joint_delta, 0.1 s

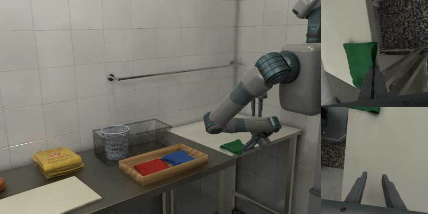R joints 77 48 -93 91 82 -80 -50, 629 -330 143, -4 0 -100, 100 7 -4, 40. L joints 48 7 -108 111 4 -104 21, 456 -47 18, 67 5 -74, -74 -5 -67, 3. Torso joints 932. Base. Camera -767 1295 710, 83 -51 -24, -53 -85 -2

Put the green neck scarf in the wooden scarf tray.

L500501502502502501500497 B500500500
